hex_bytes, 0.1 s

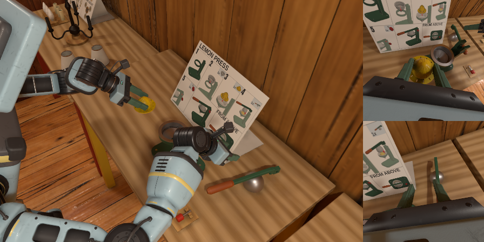R 151 752 592, 63 70 35, 49 0 -87, 48. L -135 709 783, 75 65 7, 9 1 -100, 49. Base. Camera 927, 0 72 69, 100 0 0

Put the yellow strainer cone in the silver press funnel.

7CC89A8BF8318017F59A983C8D788A7B97EA843A51800800800
